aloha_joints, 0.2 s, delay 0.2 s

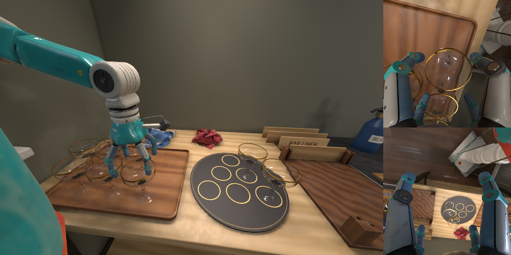R joints 95 58 -56 123 116 -101 0, 318 -162 439, 0 0 -100, 0 100 0, 126, tips 0 -73 123, 72 0 123, 0 72 123, -72 0 123. L joints 19 86 -45 140 -113 75 -28, 252 364 146, 0 0 -100, 4 -100 0, 99, tips 0 56 123, 56 0 123, 0 -56 123, -56 0 123. Torso joints 574. Head 42 25. Camera 145 62 381, 67 61 -42, 67 -74 0
[0.334, 1.509, -0.790, 2.435, -1.974, 1.303, -0.488, 0.78, 0.000, 0.056, 0.123, 0.056, 0.000, 0.123, 0.000, -0.056, 0.123, -0.056, 0.000, 0.123, 1.667, 1.012, -0.979, 2.144, 2.023, -1.763, 0.000, 1.00, 0.000, -0.073, 0.123, 0.072, 0.000, 0.123, 0.000, 0.072, 0.123, -0.072, 0.000, 0.123, 0.574, 0.732, 0.436]

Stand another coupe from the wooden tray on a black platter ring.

[0.310, 1.445, -0.833, 2.396, -2.060, 1.304, -0.483, 0.79, 0.000, 0.057, 0.123, 0.057, 0.000, 0.123, 0.000, -0.056, 0.123, -0.056, 0.000, 0.123, 1.667, 1.013, -0.979, 2.145, 2.023, -1.763, 0.000, 1.00, 0.000, -0.073, 0.123, 0.072, 0.000, 0.123, 0.000, 0.072, 0.123, -0.072, 0.000, 0.123, 0.574, 0.731, 0.436]
